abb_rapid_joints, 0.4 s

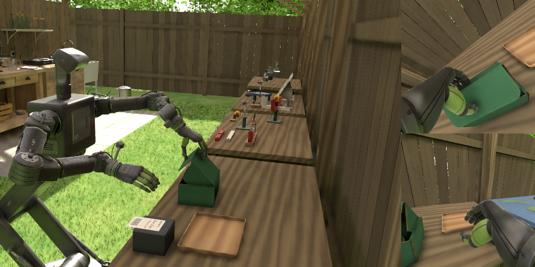R joints 66 66 -88 133 -10 -72 134, 512 -227 940, 70 32 -64, 68 -57 46, 31, tips 15 24 124, 21 69 125, 4 69 125, -12 70 122, -28 72 109. L joints 98 20 -93 86 56 -76 75, 606 46 973, 10 1 -100, -99 -7 -10, 57, tips 15 -12 124, 21 -84 126, 4 -84 125, -12 -81 122, -28 -83 110. Torso joints 359. Base. Camera 962 -1571 1514, -19 95 -25, 98 21 5
T_ROB_R: MoveAbsJ [65.5,65.7,-87.9,132.6,-9.7,-72.5,133.6], vmax, fine, tool0;
T_ROB_R: g_MoveTo 30.7;
T_ROB_R: Set_thumb [14.9,23.5,123.9];
T_ROB_R: Set_index [20.8,69.3,125.3];
T_ROB_R: Set_middle [3.8,69.1,124.8];
T_ROB_R: Set_ring [-11.9,69.8,121.8];
T_ROB_R: Set_little [-27.7,71.7,109.5];
T_ROB_L: MoveAbsJ [97.6,20.5,-93.3,86.3,56.2,-76.3,74.9], vmax, fine, tool0;
T_ROB_L: g_MoveTo 57.0;
T_ROB_L: Set_thumb [14.9,-12.1,124.1];
T_ROB_L: Set_index [20.6,-84.0,125.5];
T_ROB_L: Set_middle [4.1,-84.2,125.4];
T_ROB_L: Set_ring [-12.2,-81.4,121.9];
T_ROB_L: Set_little [-27.8,-82.7,109.5];
Set_torso [358.5];
Set_base [0.0,0.0,0.0];

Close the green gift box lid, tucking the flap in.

T_ROB_R: MoveAbsJ [69.4,86.5,-90.1,133.8,-5.4,-48.6,109.1], vmax, fine, tool0;
T_ROB_R: g_MoveTo 30.6;
T_ROB_R: Set_thumb [14.8,23.1,123.8];
T_ROB_R: Set_middle [3.8,69.2,124.8];
T_ROB_R: Set_ring [-11.9,70.0,121.8];
T_ROB_L: MoveAbsJ [94.9,22.9,-99.1,97.1,34.0,-75.3,90.7], vmax, fine, tool0;
T_ROB_L: g_MoveTo 48.4;
T_ROB_L: Set_thumb [14.9,-18.1,124.2];
T_ROB_L: Set_index [20.6,-81.1,125.5];
T_ROB_L: Set_middle [4.1,-80.5,125.4];
T_ROB_L: Set_ring [-12.2,-78.9,121.9];
T_ROB_L: Set_little [-27.8,-80.8,109.5];
Set_torso [360.5];
Set_base [0.0,0.1,0.0];
